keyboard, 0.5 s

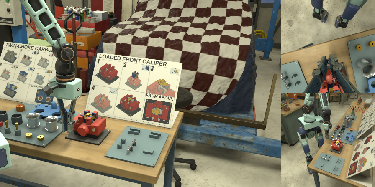R -245 533 986, -1 100 0, -95 -1 30, 9. Base. Camera 627, 2 37 93, 100 -4 0

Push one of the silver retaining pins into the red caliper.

> d7 r1 w18 q1 x9
